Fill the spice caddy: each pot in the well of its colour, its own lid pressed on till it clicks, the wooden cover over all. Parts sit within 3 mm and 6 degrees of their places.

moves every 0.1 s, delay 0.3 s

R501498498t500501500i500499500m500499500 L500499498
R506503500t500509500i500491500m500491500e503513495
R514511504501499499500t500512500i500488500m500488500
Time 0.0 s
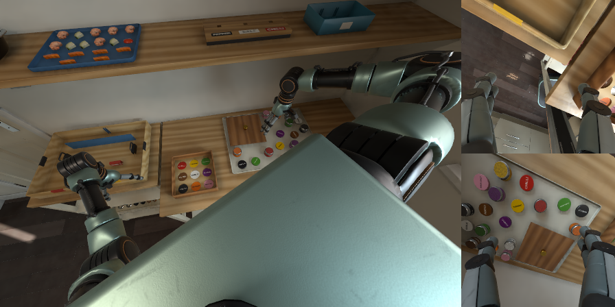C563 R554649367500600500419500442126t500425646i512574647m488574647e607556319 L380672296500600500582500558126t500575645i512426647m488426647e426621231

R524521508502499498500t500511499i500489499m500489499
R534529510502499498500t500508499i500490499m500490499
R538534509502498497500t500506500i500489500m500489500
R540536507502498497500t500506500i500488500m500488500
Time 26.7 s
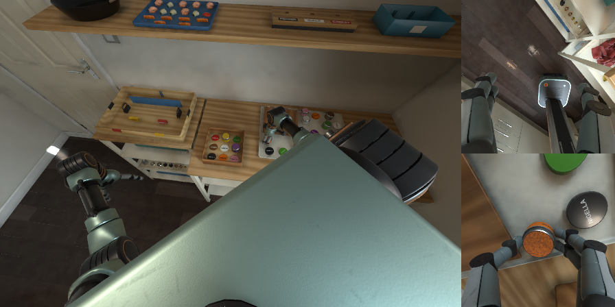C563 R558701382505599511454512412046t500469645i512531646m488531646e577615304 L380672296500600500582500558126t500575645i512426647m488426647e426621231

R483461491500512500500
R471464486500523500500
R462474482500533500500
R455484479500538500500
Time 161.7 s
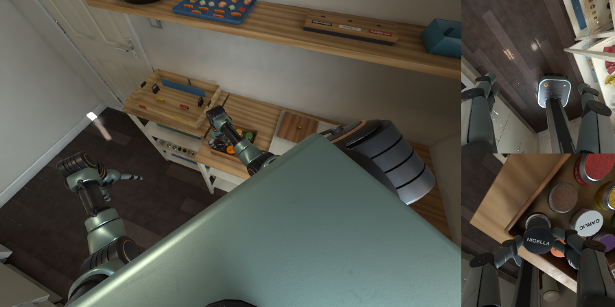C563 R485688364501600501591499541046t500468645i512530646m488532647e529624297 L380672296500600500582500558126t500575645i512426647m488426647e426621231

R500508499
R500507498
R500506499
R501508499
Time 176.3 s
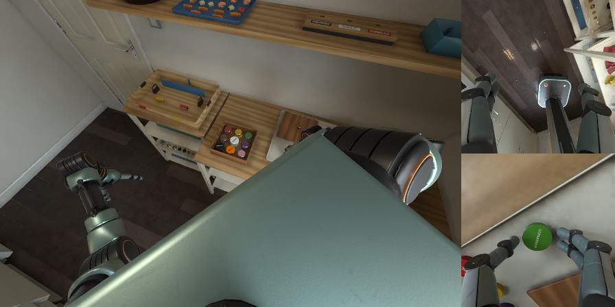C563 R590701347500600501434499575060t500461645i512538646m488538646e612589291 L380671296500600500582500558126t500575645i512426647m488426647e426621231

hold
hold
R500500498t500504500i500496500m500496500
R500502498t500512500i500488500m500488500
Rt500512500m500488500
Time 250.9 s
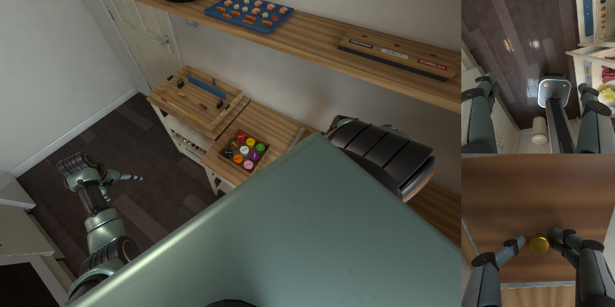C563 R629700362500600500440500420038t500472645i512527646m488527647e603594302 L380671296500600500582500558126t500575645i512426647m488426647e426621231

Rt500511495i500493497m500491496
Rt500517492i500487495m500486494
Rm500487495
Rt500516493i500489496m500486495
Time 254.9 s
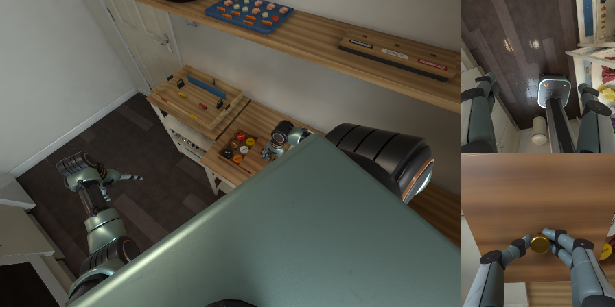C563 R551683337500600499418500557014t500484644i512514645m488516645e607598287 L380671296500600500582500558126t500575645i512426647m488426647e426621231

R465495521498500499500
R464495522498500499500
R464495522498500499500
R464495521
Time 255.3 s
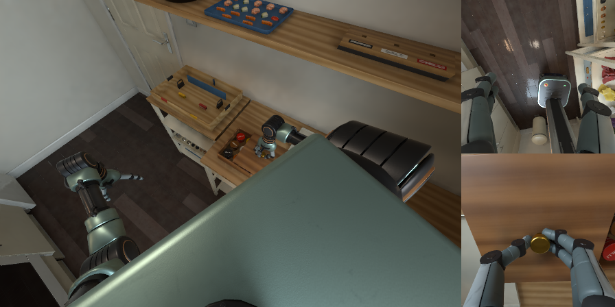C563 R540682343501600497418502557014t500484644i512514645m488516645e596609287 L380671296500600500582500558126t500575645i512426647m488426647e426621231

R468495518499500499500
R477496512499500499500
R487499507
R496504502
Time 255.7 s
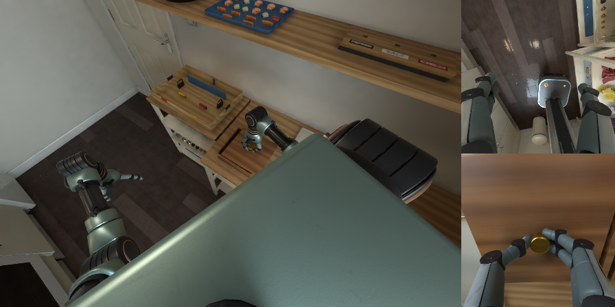C563 R525681353502600494418505557014t500484644i512514645m488516645e574622291 L380671295500600500582500558126t500575645i512426647m488426647e426621230

R500506499
R500505498
R500502500
R499500503
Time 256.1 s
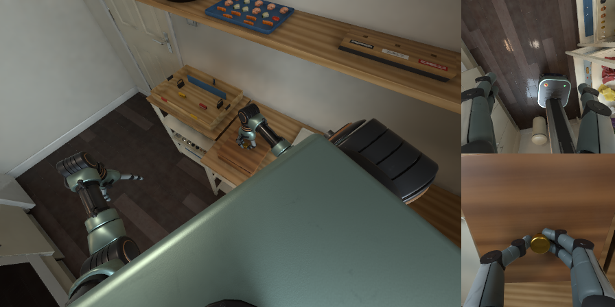C563 R521683356503600493418506557014t500484644i512514645m488516645e564624294 L380672295500600500582500558126t500575645i512426647m488426647e426621230

R498498506
R498497507
R499498505501500500500
R500501501503500501500
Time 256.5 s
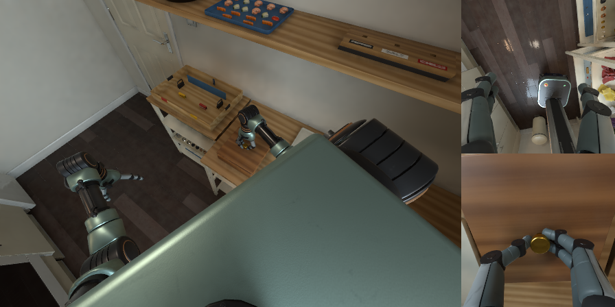C563 R520685357503600493418506557014t500484644i512514645m488516645e563624294 L380671295500600500582500558126t500575645i512426647m488426647e426621231

R500504500505500501500
R500506499506500501500
R500504497505500501500
R500501496
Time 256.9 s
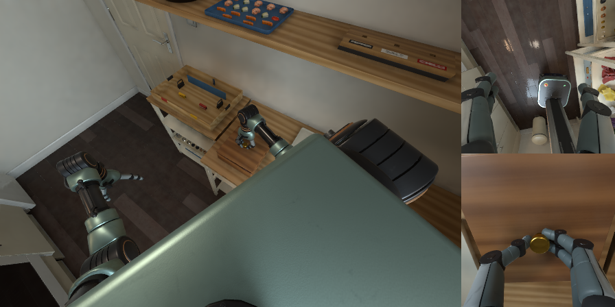C563 R520686359502600495418504557014t500483644i512514645m488516645e562624295 L380671296500600500582500558126t500575645i512426647m488426647e426621231

R500500495
R501499497
R501499498
R501499499
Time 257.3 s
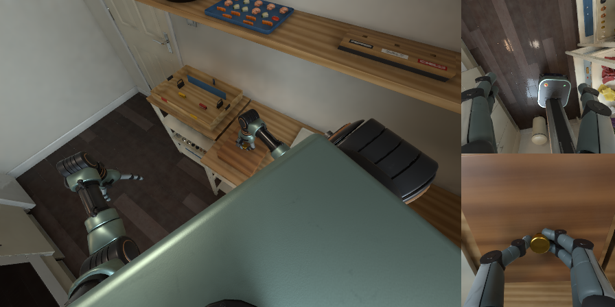C563 R520688358501600500418501557014t500484644i512514645m488516645e564625291 L380671296500600500582500558126t500575645i512426647m488426647e426621231

hold
hold
R501500499t500509497i500494498m500493498
Rt500501500i500499500m500499500
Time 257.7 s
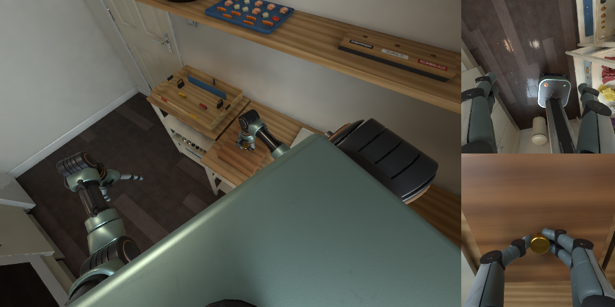C563 R520688358501600500418501557014t500484644i512514645m488516645e564625291 L380672295500600500582500558126t500575645i512426647m488426647e426621231

Rt500499500i500501500m500501500
Rt500497500i500503500m500503500
R500499499t500496500i500504500m500504500
Rt500492501i500509501m500508501
Rt500481501i500521501m500519501
R500497499t500472500i500532500m500530500
R500491498t500472500i500541498m500539498
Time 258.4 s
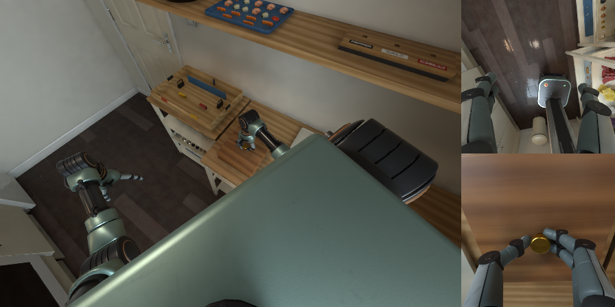C563 R520688358501600500418501557020t500480644i512517645m488519645e564625291 L380672296500600500582500558126t500575645i512426647m488426647e426621231

R500482497t500482500i500527499m500525499
R502470494i500508500m500508500
R503460489i500496501m500497501
R505458482m500495501
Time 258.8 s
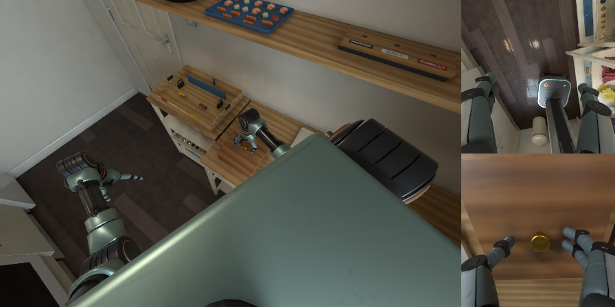C563 R520686357501600501418501557086t500451645i512554646m488553646e564625291 L380671296500600500582500558126t500575645i512426647m488426647e426621231

R506461476500500500500
R507466470
R509469465i500499500
R510475463
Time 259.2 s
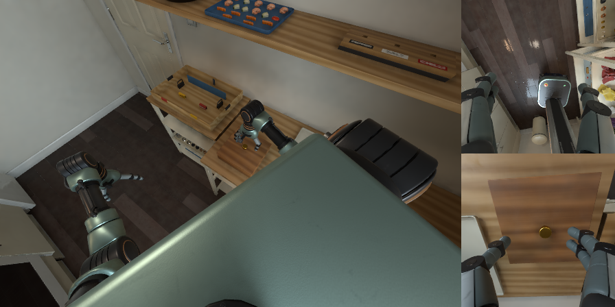C563 R521669352501600501418500557091t500446645i512554646m488554646e571623292 L380671296500600500582500558126t500575645i512426647m488426647e426621231

R510479462
R508484467
R506489474
R503494485
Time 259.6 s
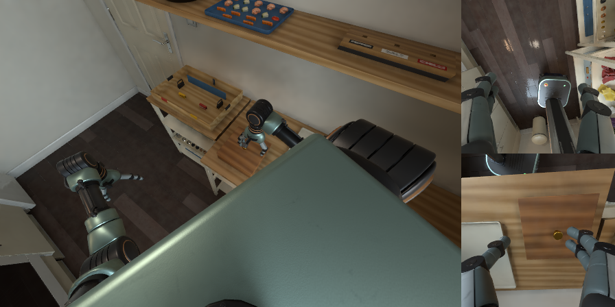C563 R525657337501600502418500557091t500446645i512554646m488553647e584618289 L380671296500600500582500558126t500575645i512426647m488426647e426621231

R501498495
hold
hold
hold
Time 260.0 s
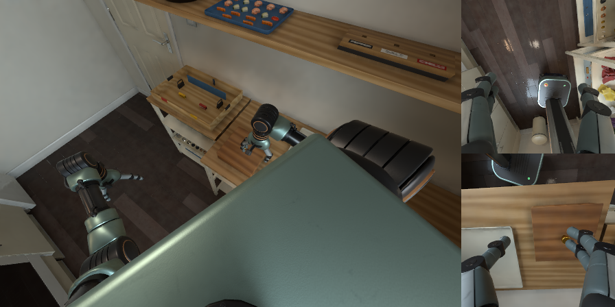C563 R527653328501600501418500557090t500446645i512554646m488553647e592613287 L380671296500600500582500558126t500575645i512426647m488426647e426621231

hold
hold
hold
hold
hold
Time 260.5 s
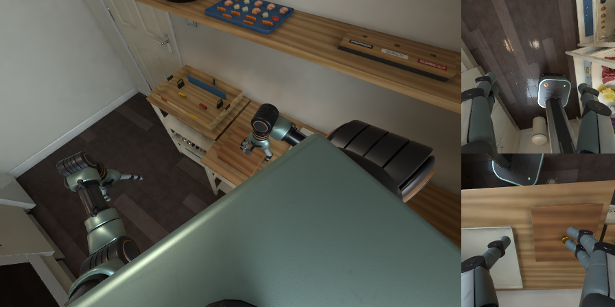C563 R527653328501600501418501557090t500446645i512554646m488553647e592613287 L380671296500600500582500558126t500575645i512426647m488426647e426621231

hold
hold
hold
hold
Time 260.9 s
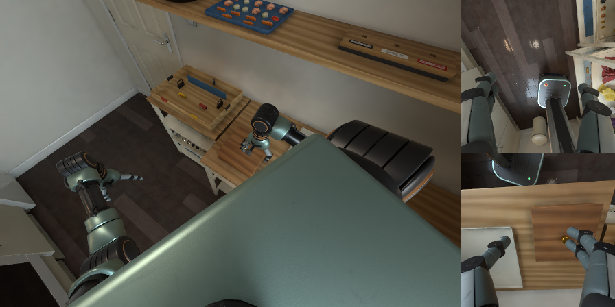C563 R527653328501600501418501557090t500446645i512554646m488553647e592613287 L380671296500600500582500558126t500575645i512426647m488426647e426621231

hold
hold
hold
hold
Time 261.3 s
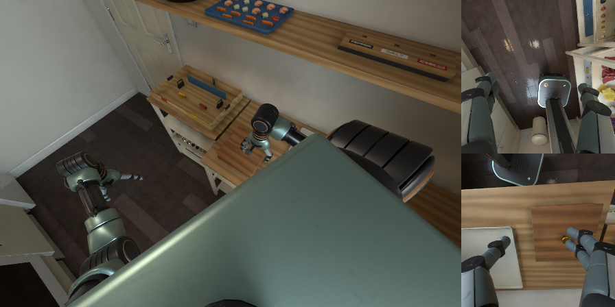C563 R527653328501600501418501557090t500446645i512554646m488553647e592613287 L380671296500600500582500558126t500575645i512426647m488426647e426621231

done
